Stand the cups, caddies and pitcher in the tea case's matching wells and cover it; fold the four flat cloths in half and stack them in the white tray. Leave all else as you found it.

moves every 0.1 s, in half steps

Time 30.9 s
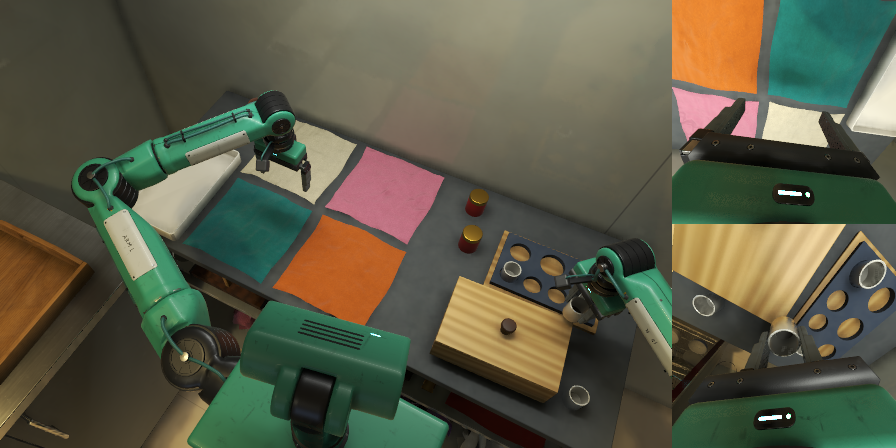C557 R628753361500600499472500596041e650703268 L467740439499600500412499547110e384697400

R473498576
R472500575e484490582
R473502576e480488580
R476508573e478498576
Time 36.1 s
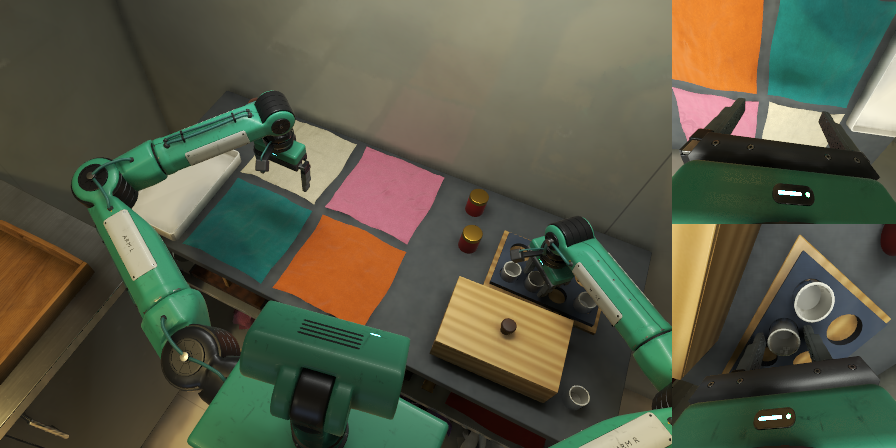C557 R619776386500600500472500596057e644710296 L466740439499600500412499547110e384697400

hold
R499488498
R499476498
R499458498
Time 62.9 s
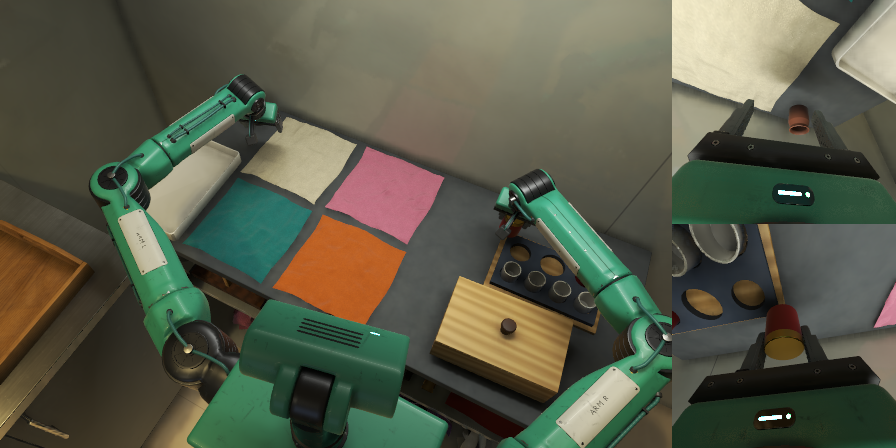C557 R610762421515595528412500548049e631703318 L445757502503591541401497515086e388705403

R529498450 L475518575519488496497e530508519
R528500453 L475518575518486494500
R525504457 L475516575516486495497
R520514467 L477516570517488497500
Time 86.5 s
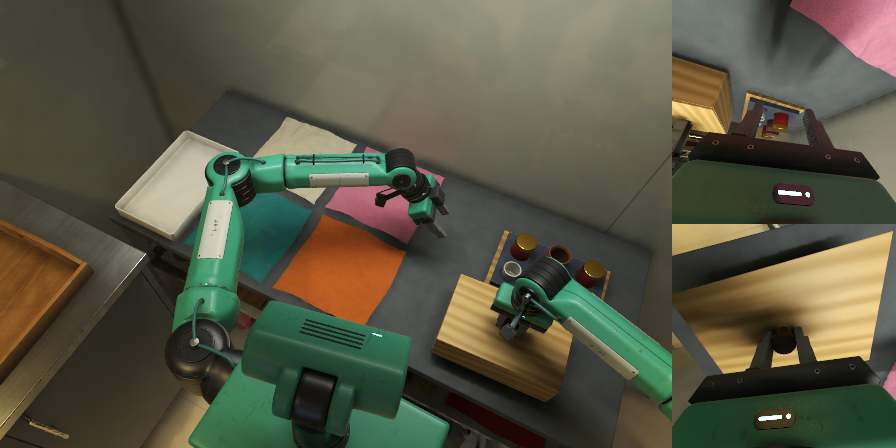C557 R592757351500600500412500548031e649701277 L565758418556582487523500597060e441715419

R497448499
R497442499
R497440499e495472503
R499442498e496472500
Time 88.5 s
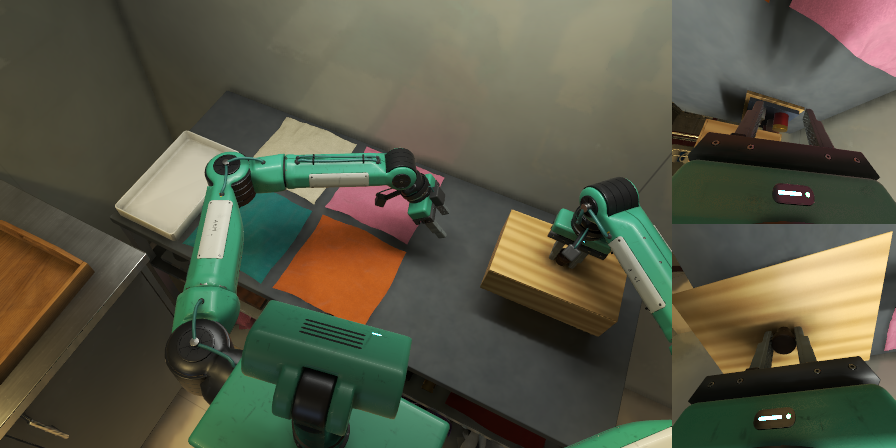C557 R621735380500600500413500550031e644692290 L565758419556582487523500597060e441715419

R534494538
R534496538
R536498537
R532502534502502499500
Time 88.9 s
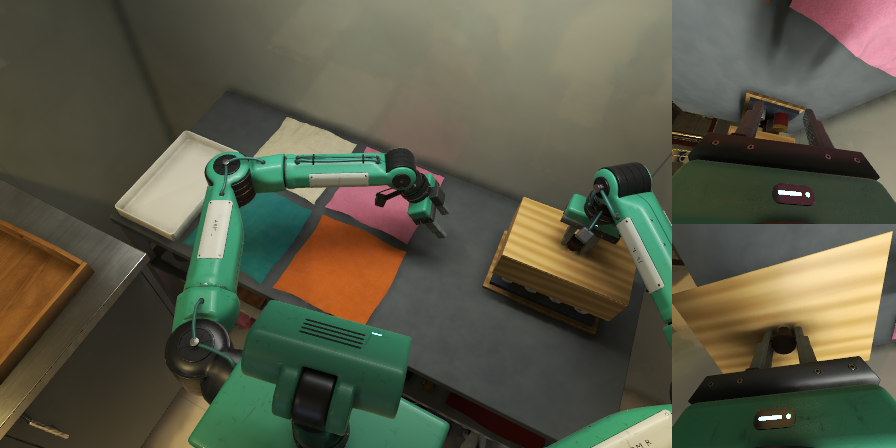C557 R629735389499600500414500550031e642693296 L565758419556582487523500597060e441715419

R521520523
R508540509e498516513
R503548501e501518506
R499548498e501520506
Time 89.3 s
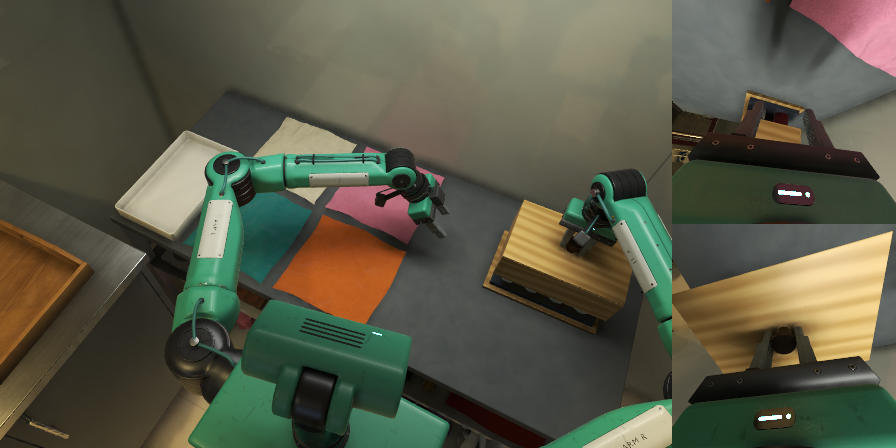C557 R631745391500600500414500551031e641696298 L565758418556582487523500597060e441715419

R498544497e501522506
R496538498e500516504
R496526498e500514507
R497512499e498510508
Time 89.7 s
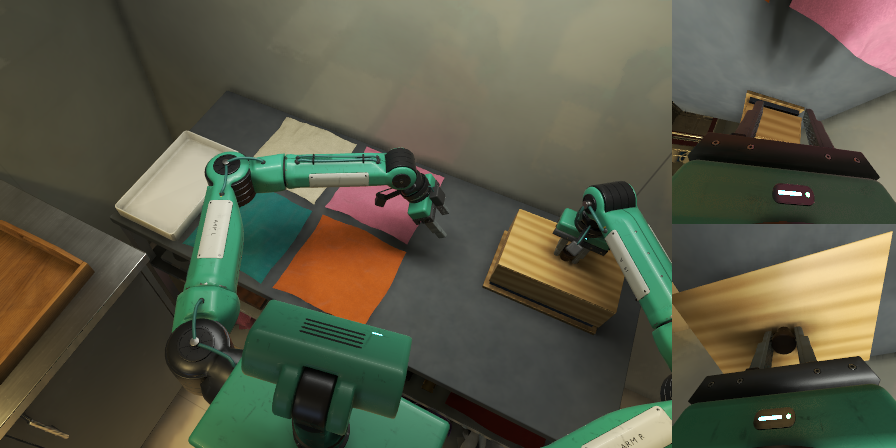C557 R631753391500600500414500551031e642699298 L565758419556582487523500597060e441715419

R499502498
hold
hold
hold
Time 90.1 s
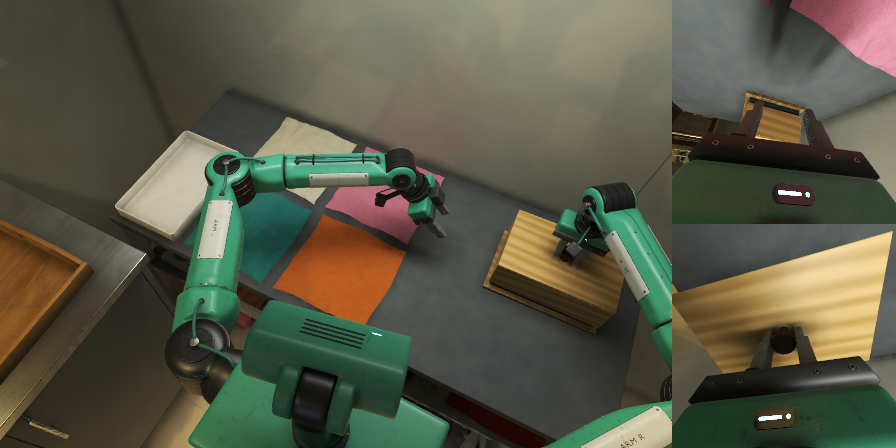C557 R631753391500600500414500551031e642700298 L565758419556582487523500597060e441715419

R497496499
R495498499
R495500499
R497502499
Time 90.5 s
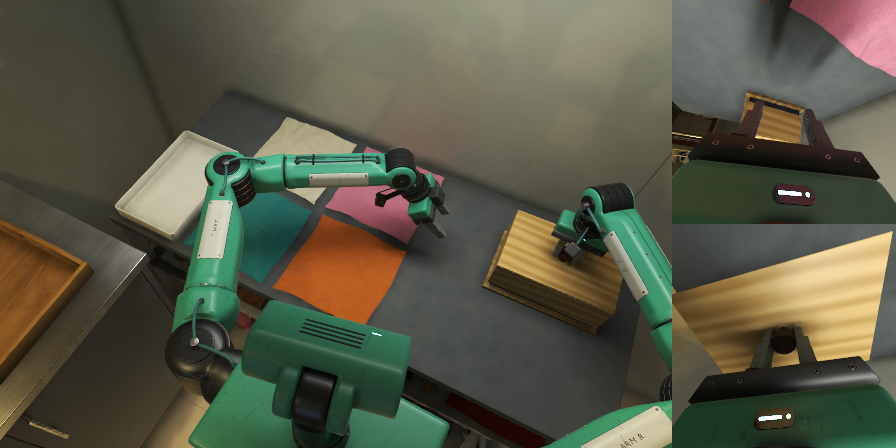C557 R631754391500600500414500551031e642700298 L565758419556582487523500597060e441715419

R497504499
R497506499
R496506498
R498504497
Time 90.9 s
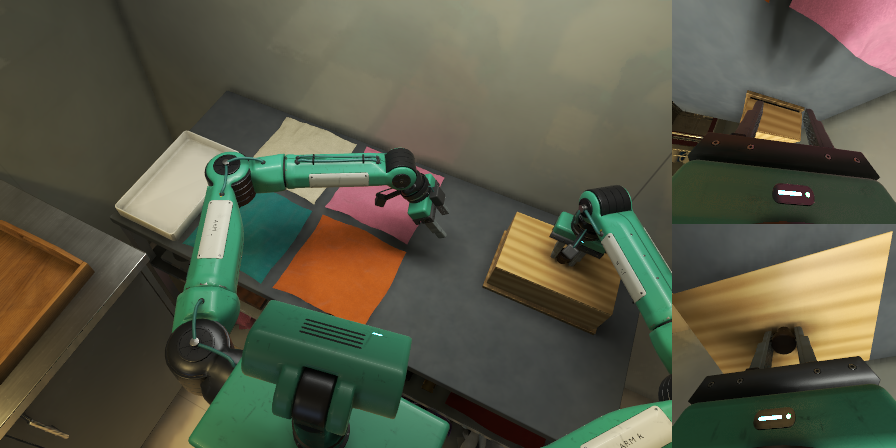C557 R631756391500600500414500551031e642701298 L565758419556582487523500597060e441715419

R499504498
R499504498
R497504499
R497502499
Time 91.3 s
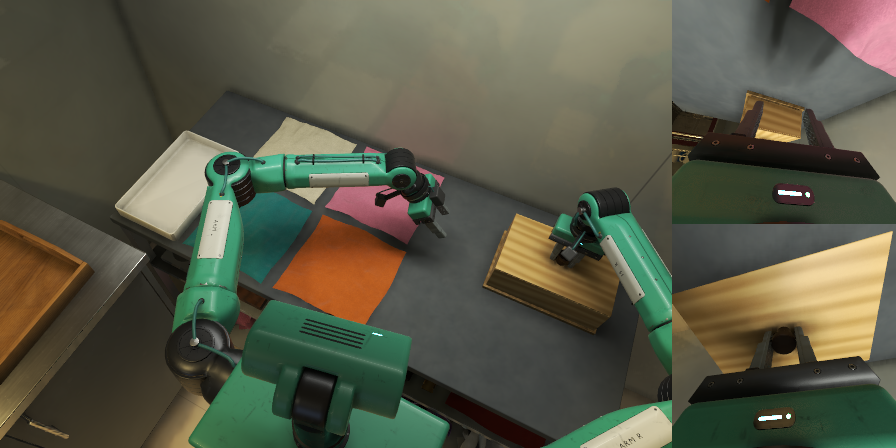C557 R631758392500600500414500551031e642702298 L565758419556582487523500597060e441715419

R497500499
R499500498
hold
hold
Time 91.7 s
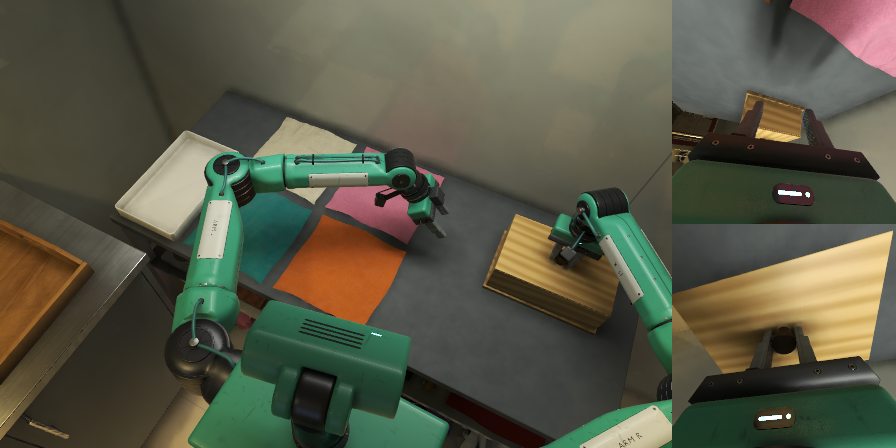C557 R631758392500600500414500551031e642702299 L564758419556582487523500597060e441715419

R498498497500500500519
hold
R499496498
hold
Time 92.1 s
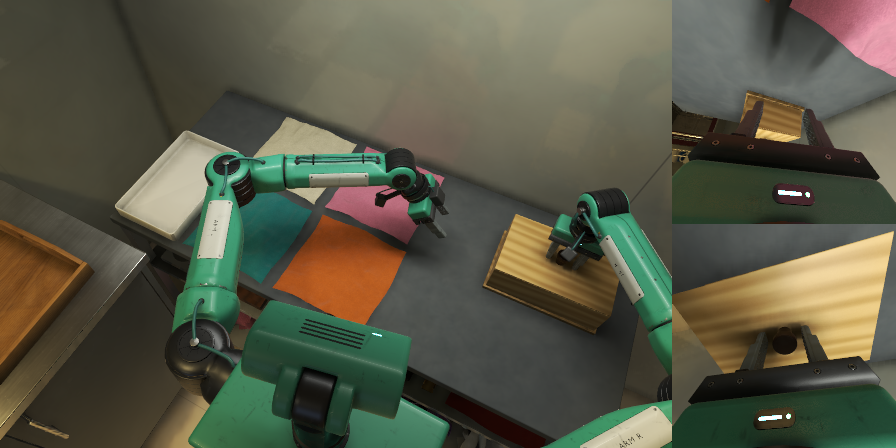C557 R631758391500600500414500551050e642702298 L565758418556582487523500597060e441715419

hold
hold
R497492499
R497482499
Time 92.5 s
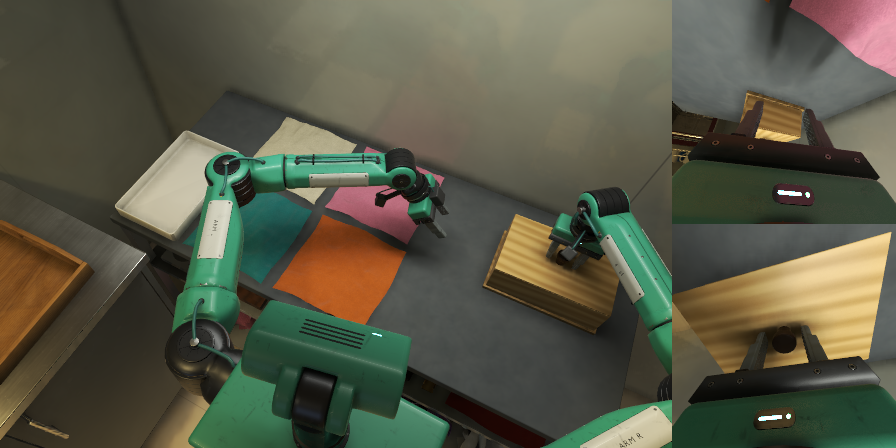C557 R631757392500600500414500551050e642702298 L565758418556582487523500597060e441715419

R499468498
R498456497
R498452497
R499454498
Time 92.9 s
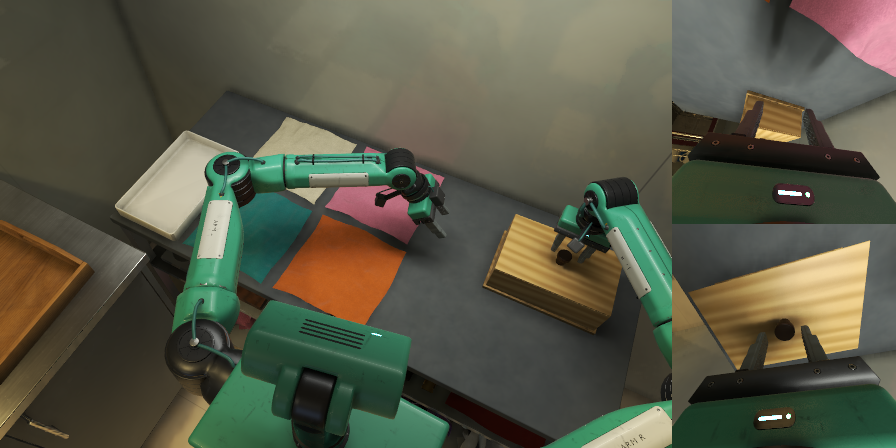C557 R631748391500600500414500551050e642698298 L564758418556582487523500597060e441715419

R498464501
R497478499
hold
hold
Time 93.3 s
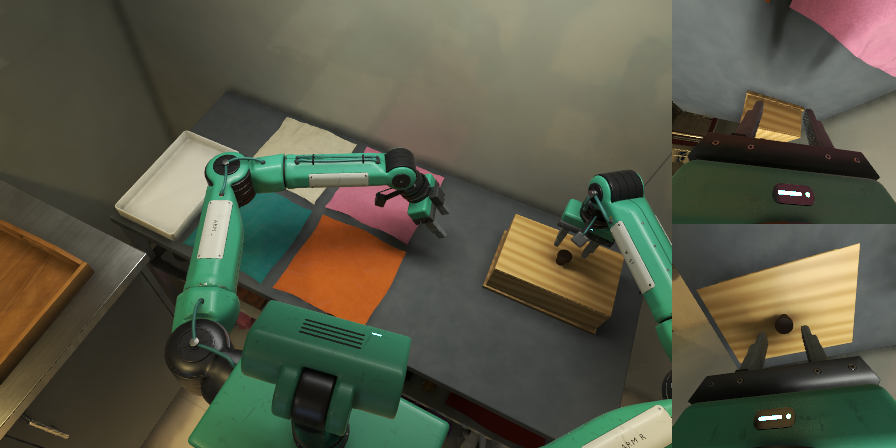C557 R631744392500600500414500551050e641696299 L564758419556582487523500597060e441715419

hold
B500504501
B501514504
B503528508
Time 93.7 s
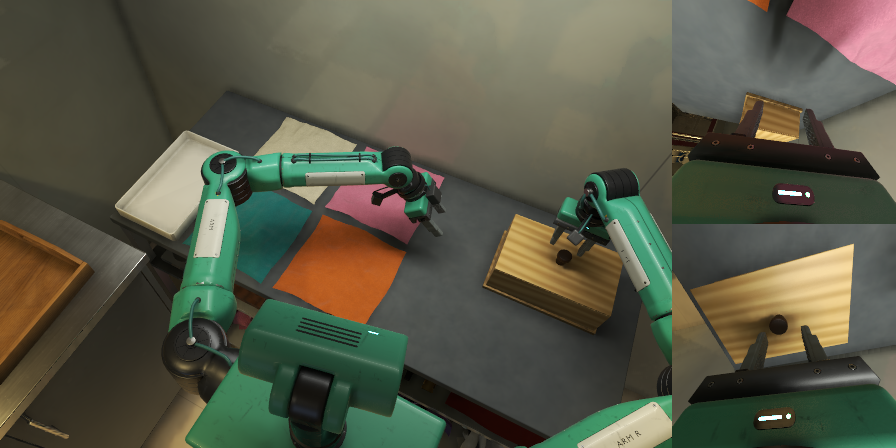C557 R627745394499600500414499550050e639696301 L561758421556582488522500598060e438715420

B504541511
B504551514
B505556516
B505557516
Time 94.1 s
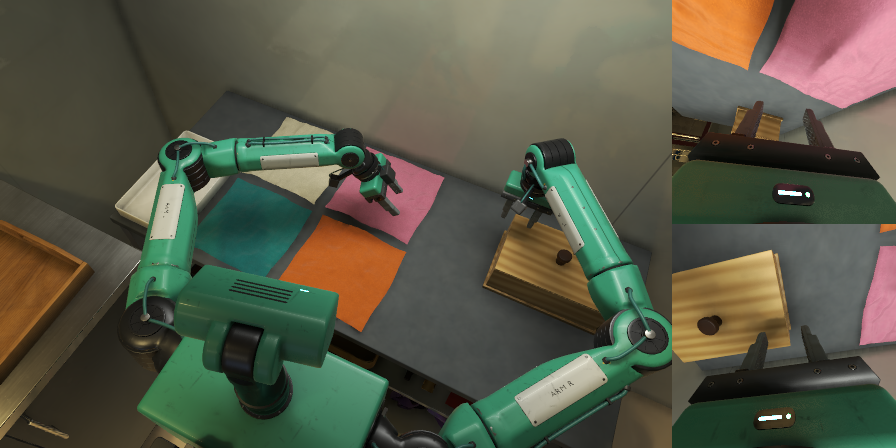C557 R601744414500600500411500546050e620696319 L533758437557582490518500598060e414715429

B504553515
B504546513
B503535510
B502521506
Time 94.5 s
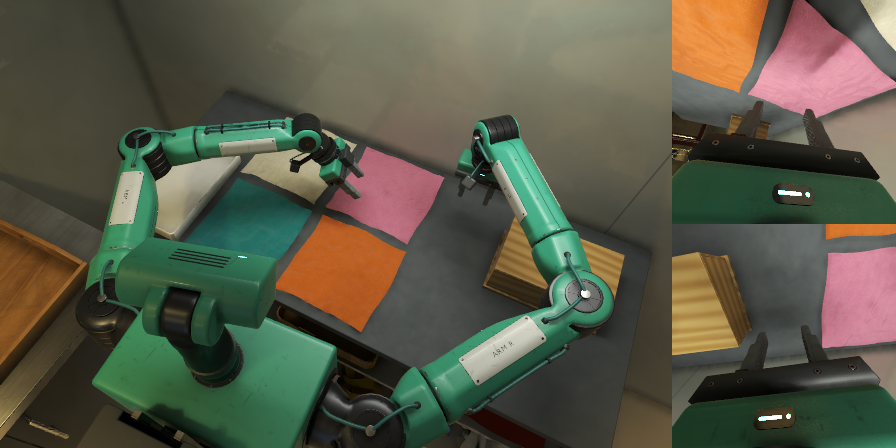C557 R580744428500600500410501543050e601696335 L512758449557581492514500599060e391715438

hold
hold
L504498495
hold
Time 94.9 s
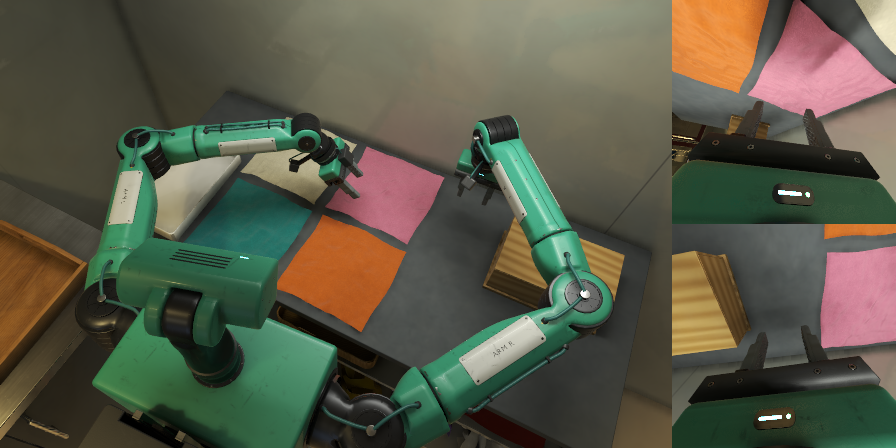C557 R581745428500600500410500543050e599696336 L512758449557582492514500599060e389715438

hold
hold
hold
hold
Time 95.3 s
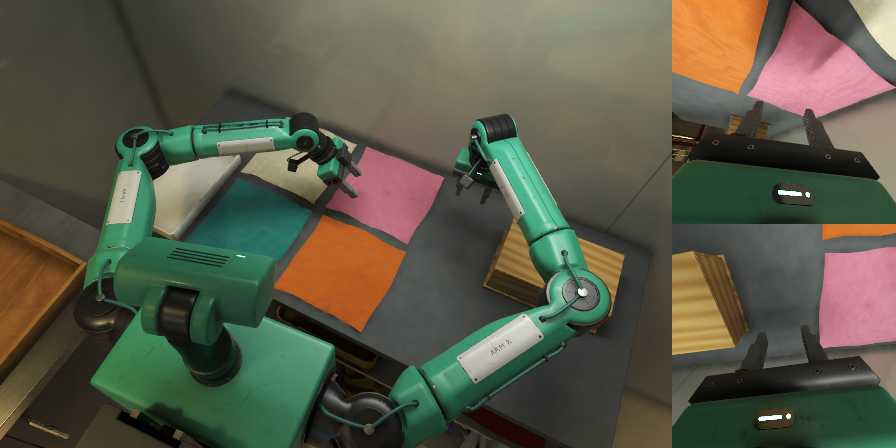C557 R580744428500600500410500543050e599696337 L512758449557582492514500599060e389715438

R497498499500504500500 L500498500501500502500
R494500501500508500500 L498498501501502502500
R490502503500514500500 L499498505502504503500
R488504507500520500500 L500500507502504508500
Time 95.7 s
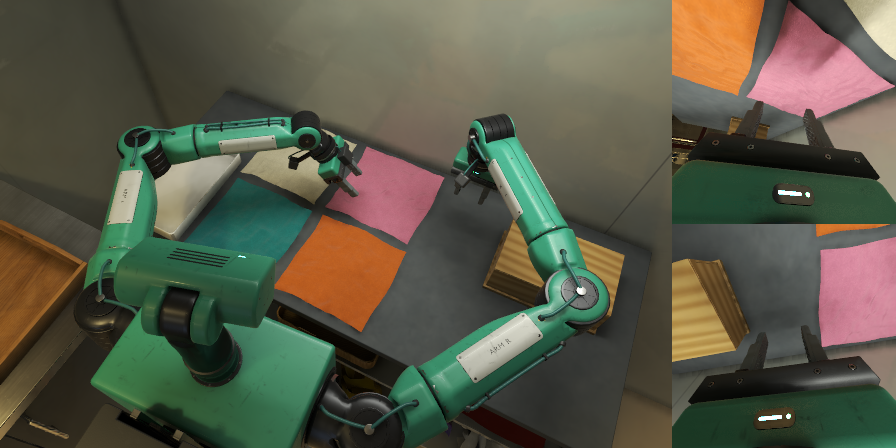C557 R579745429500600500414500550050e599696337 L512758450555583492516499599060e390715438

R485506509500524500500 L499500510503504510500
R483508510500526500500 L500498512503506510497
R483506510500528500500 L498498513503506510500
R483506510500530500500 L499498510504506511500
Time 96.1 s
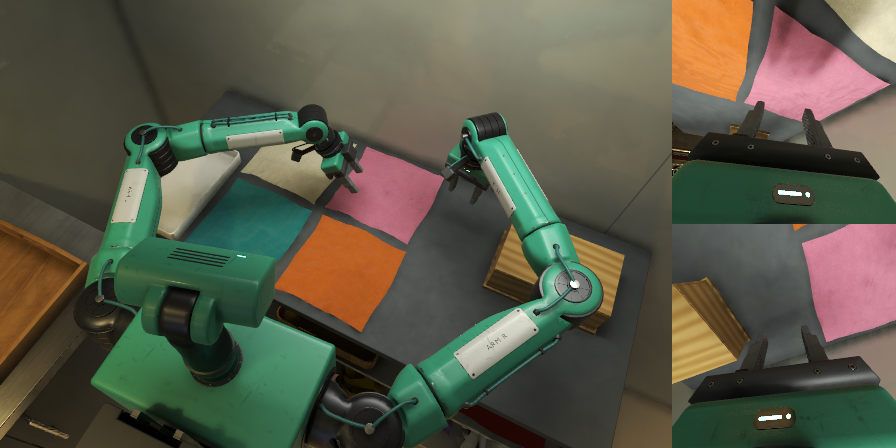C557 R576747432500600500426500567050e597697340 L512758453548587492520498598057e394713439

R483506510500530500500 L500500512504506511500
R483508510502528499500 L500500512503506510500
R483508510502528499500 L498500513503506510500
R483506510500530500500 L498498513504506511500
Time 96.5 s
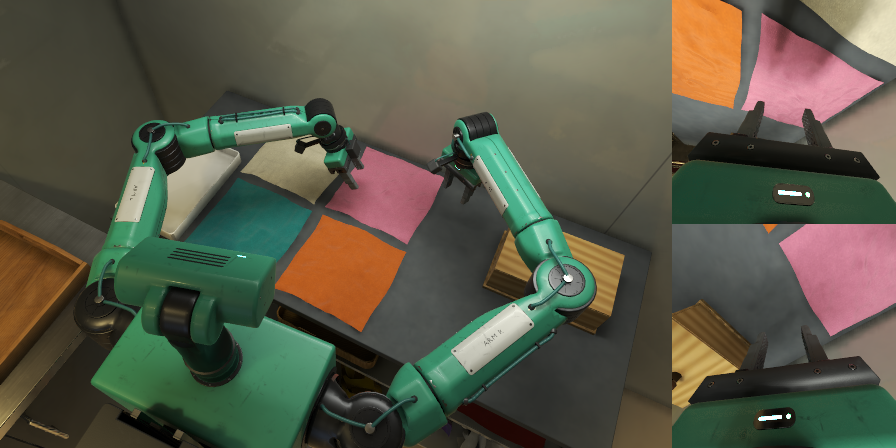C557 R572749434500600500443500582050e595698343 L512758456540591492525498597057e399711439

R483504510500530500500 L500498512504506511500
R483506510500528500500 L498498513503506510500
R483506510501528502500 L498498513503506510500
R483506510501530502500 L500500512504506511497
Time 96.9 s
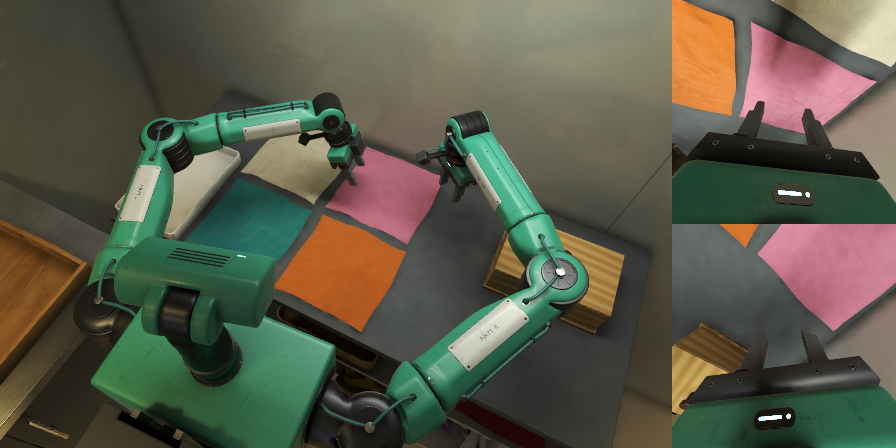C557 R569751437500600500463500593050e593698346 L512758459532594492530498595057e404709438

R483508510500530500500 L500500512504506511500
R483508510500528500500 L500498512503506510500
R483506510500528500500e485496518 L498498513503506510500
R483506510500530500500 L498498513504506511500
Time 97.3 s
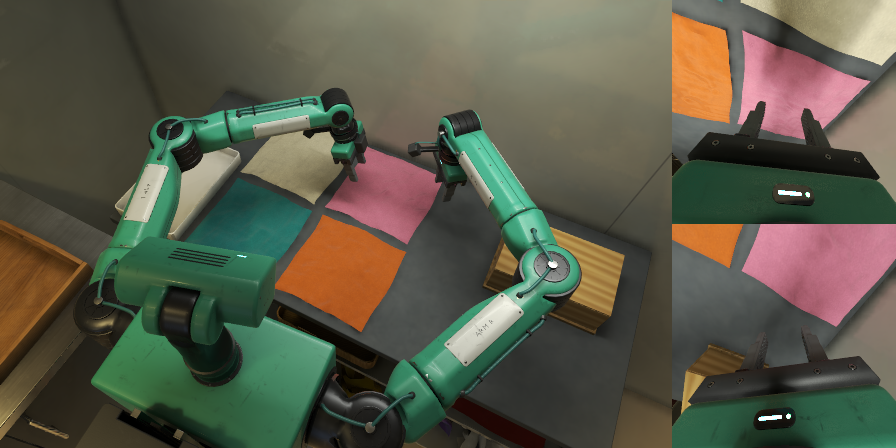C557 R565753440500600500485500599050e591698349 L512758462524597493535498594054e410707438

R483506510502530499500 L498498513504506511500
R483508510502528499500 L500498512504506511500
R483506510500528500500 L500500512505506509500
R483506510500528500500 L497500511505506509497e527492495
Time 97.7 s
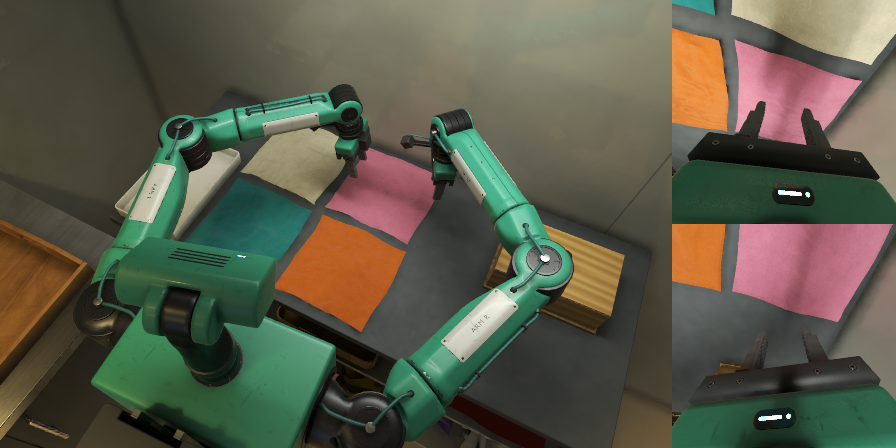C557 R562755443500600500508500600050e589698352 L513759465516599496539498592054e415705437

R483508510500530500500 L497500511504506511500e533488492
R485508509500530500500 L499500510504506511500
R485508509500528500500 L501502509503506510500
R486508508500528500500 L498502508503506510500
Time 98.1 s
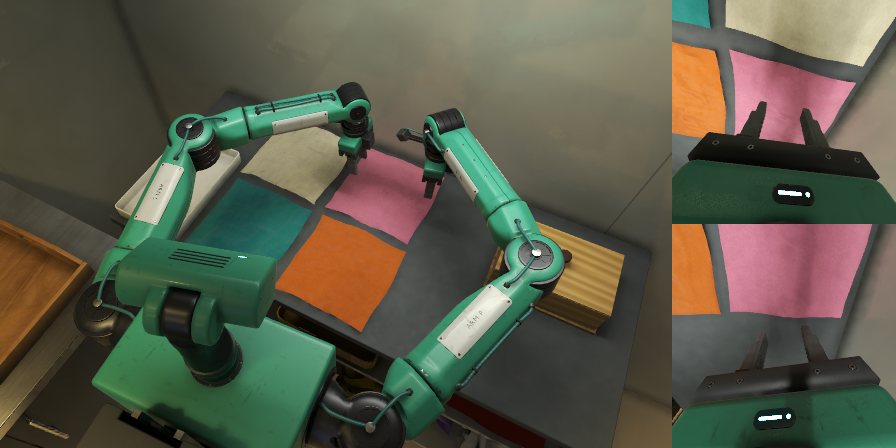C557 R559757445500600500530500595050e586699355 L513759468507600498544499590051e421703435

R486510508500528500500 L497504507504506511500
R487514510500528500500 L498506508504506511500
R485530514502520499500 L504522511
R483546515502512499500 L509540515502502503500
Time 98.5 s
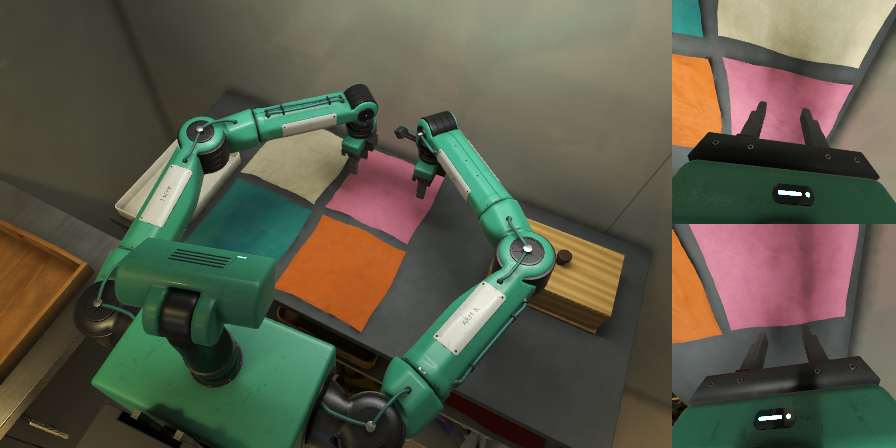C557 R556763448500600500547500588050e584701358 L513763470501600500547500588051e426704434

R485558514 L511554510
R492558510 L511554503
R496542505 L506542499
R497522502 L503522498
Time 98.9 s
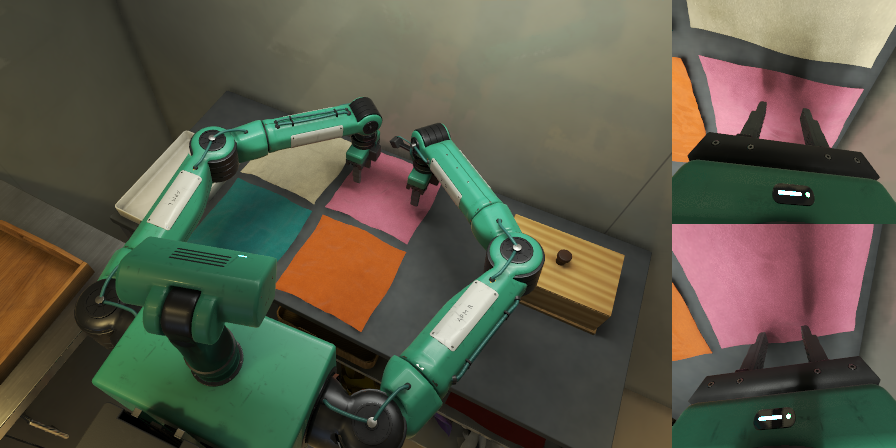C557 R555774450500600500548500588050e582707361 L516774472500600500547500588051e431710433

R496508500 L499508498
hold
hold
hold
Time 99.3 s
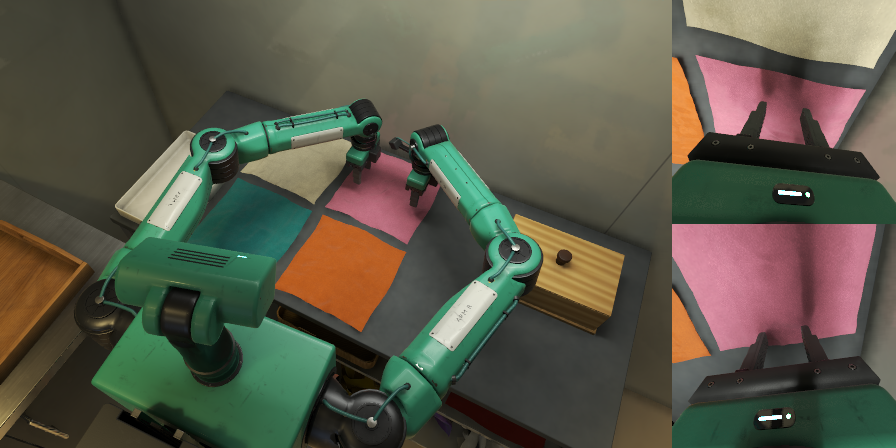C557 R554775450500600500548500588050e581708361 L516775472500600500547500588051e431711433

R499500498 L499500498
R499502498 L499502498e510502497
R498504497 L496504498e508500498
R498508497 L496508498
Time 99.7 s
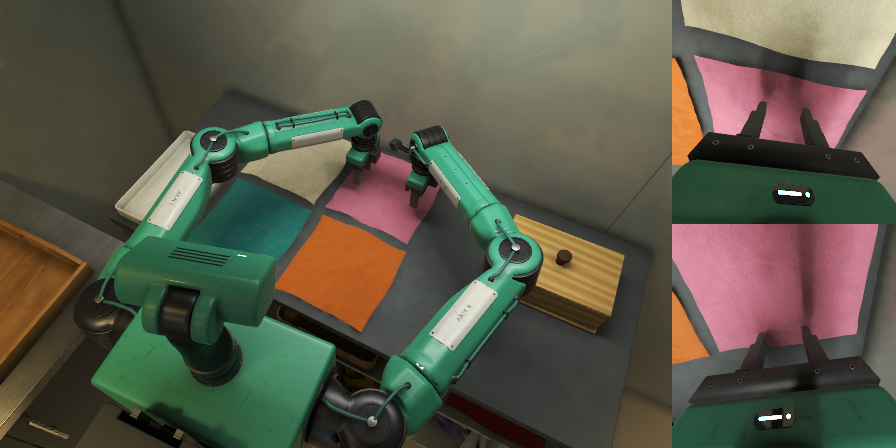C557 R554776450500600500548500588050e581708361 L515776472500600500547500588051e431710433

R498512497 L496510498
R499512498 L497510499
R498514497 L497512499
R498514497 L498514497
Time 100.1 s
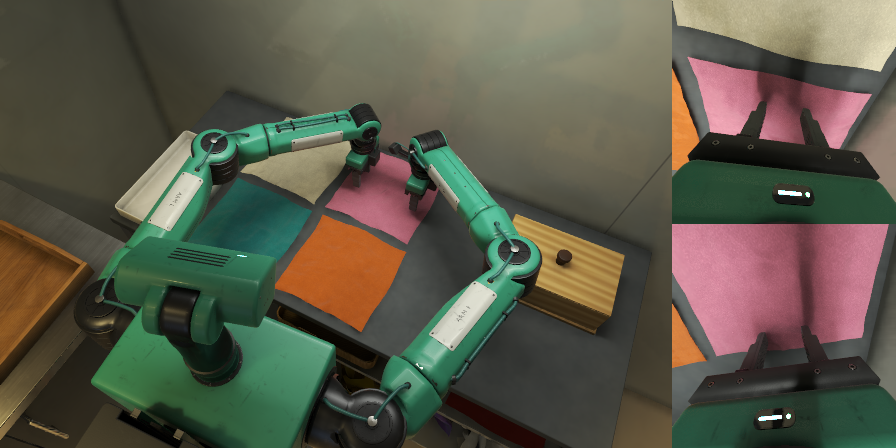C557 R554780450500600500548500588050e582710361 L515779472500600500547500588051e431712433

R498514497 L496512498
R498514497 L496512498
R498512497 L497510499
R499510498 L497508499
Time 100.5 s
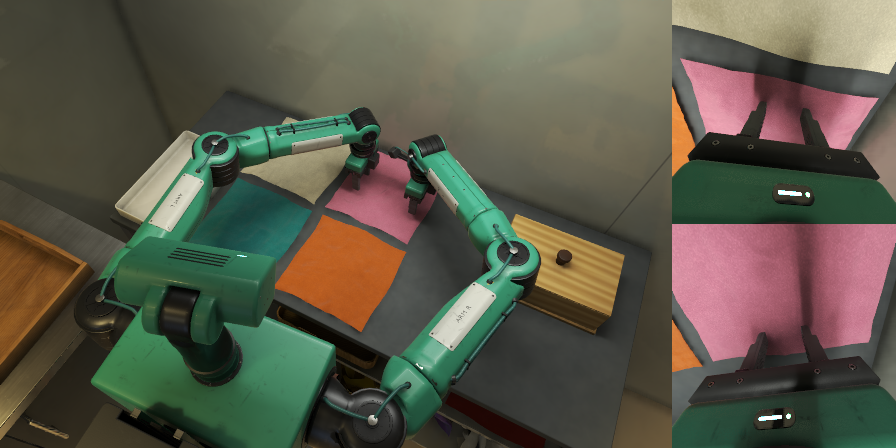C557 R554783450500600500548500588050e582711361 L515782472500600500547500588051e431714433

R499506498 L497504499
R498502497 L496502498
L498500497
hold
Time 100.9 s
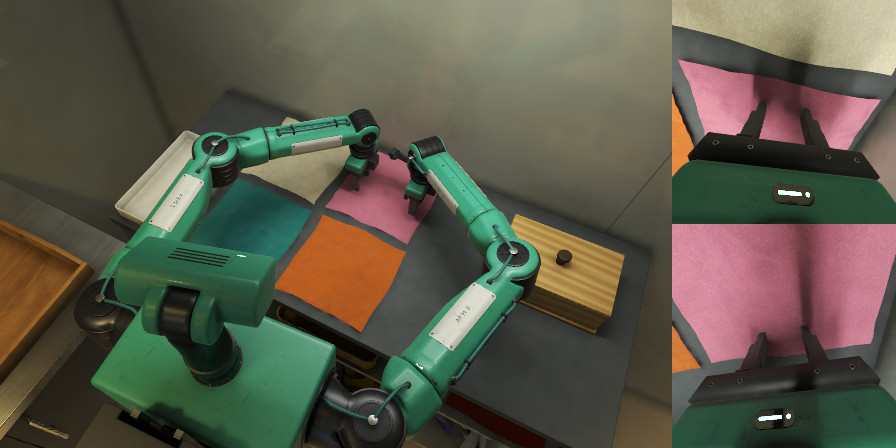C557 R554784449500600500548500588050e582712361 L515782472500600500547500588051e431715433

hold
hold
R497502499 L497502499
R499504498 L497504499
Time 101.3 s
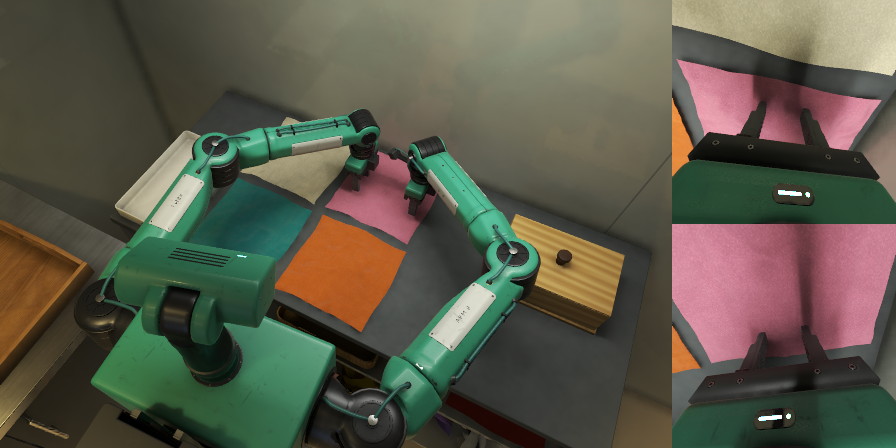C557 R554784449500600500548500588050e582712361 L515783472500600500547500588051e431715433

hold
L499504498
L499504498500500500497
hold
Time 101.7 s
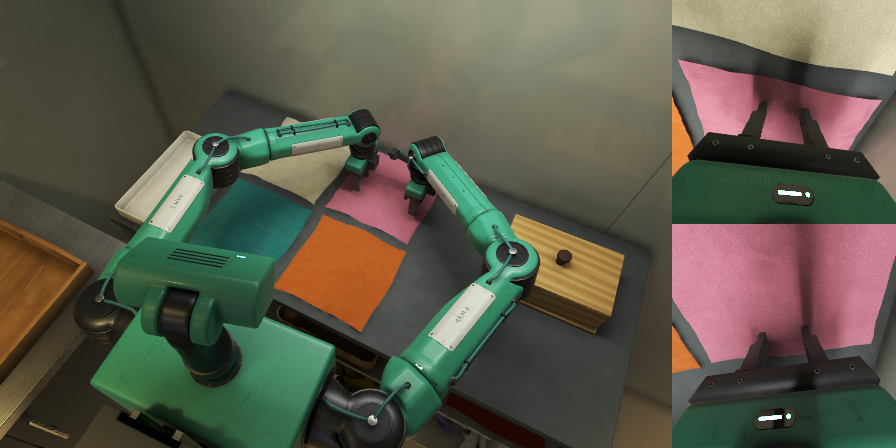C557 R554784449500600500548500588050e582712361 L515783472500600500547500588048e431715433

hold
hold
hold
R499502498500500500494 L499502498500500500495
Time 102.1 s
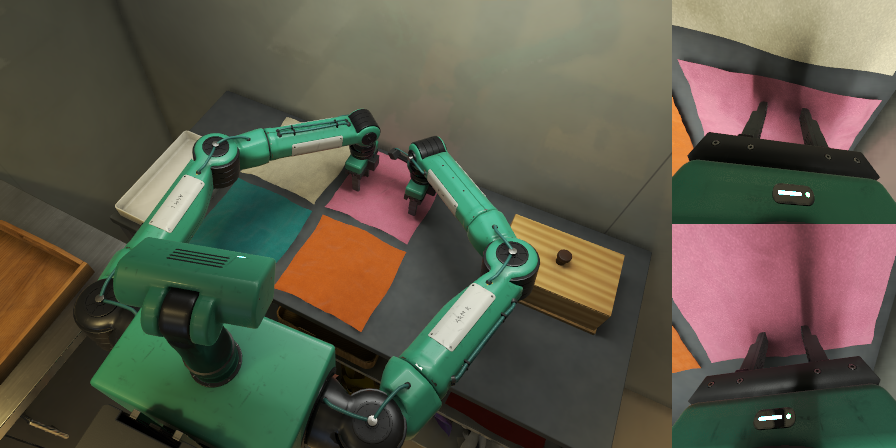C557 R554784449500600500548500588050e581712361 L515783472500600500547500588044e431715433

R499502498500500500490 L499502498500500500490
R499502498500500500490
R500502500500500500497 L497502499500500500497
hold
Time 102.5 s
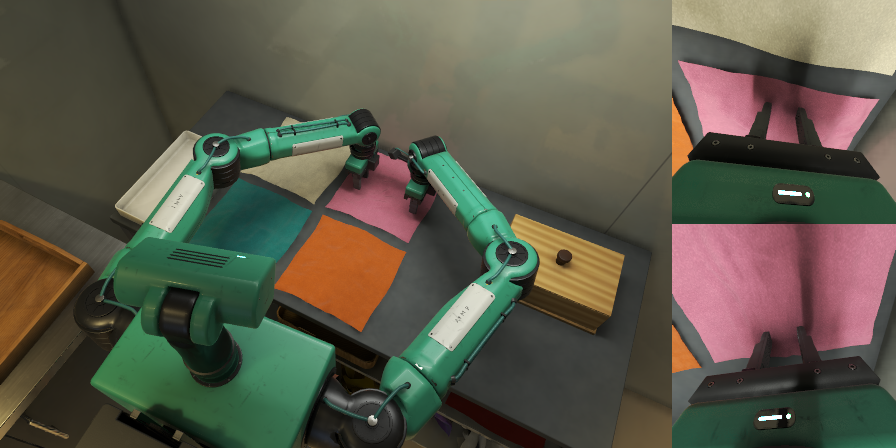C557 R554784449500600499548501588038e581712362 L515783472500600500547500588036e432715433

R499502498
R499502498502500499494 L498502497500500500495
hold
hold
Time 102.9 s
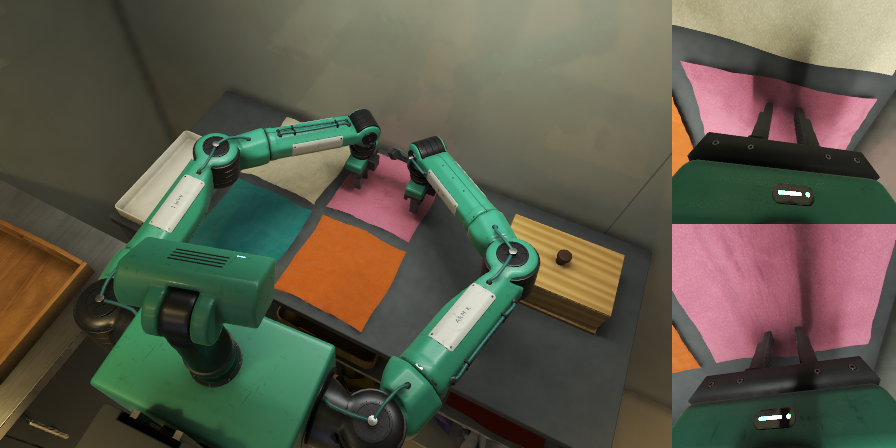C557 R554784449500600500548500588032e582712361 L515783472500600500547500588032e431715433

R500502500500500500494 L499502498499500498494
hold
hold
R500502500500500500493 L497502499500500500494
